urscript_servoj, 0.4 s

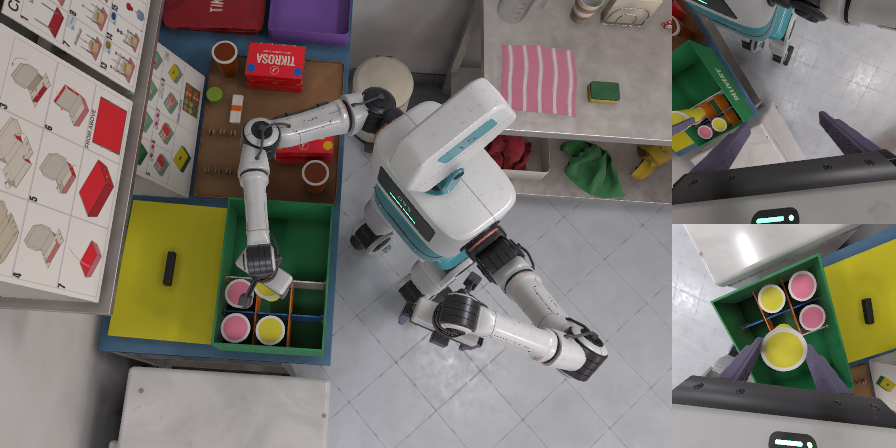R joints 105 17 -89 76 -78 98 40, 509 -64 284, 0 0 -100, 34 -94 0, 78. L joints 161 52 -114 102 -41 115 -98, 298 273 494, 0 0 -100, -50 87 0, 128. Torso joints 396. Base. Camera 594 260 1836, -19 -22 -96, -80 60 3
servoj([1.8246, 0.2883, -1.5594, 1.3180, -1.3572, 1.7141, 0.7020]) # right
rq_move(99) # right
servoj([2.8158, 0.9050, -1.9869, 1.7747, -0.7141, 2.0061, -1.7124]) # left
rq_move(0) # left
set_torso([0.396])
set_base([0.000, 0.000, 0.0000])

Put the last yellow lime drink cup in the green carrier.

servoj([1.7618, 0.3020, -1.5875, 1.3545, -1.3952, 1.6536, 0.7140]) # right
rq_move(111) # right
servoj([2.8166, 0.9055, -1.9866, 1.7758, -0.7136, 2.0062, -1.7116]) # left
set_base([0.000, 0.000, -0.0001])
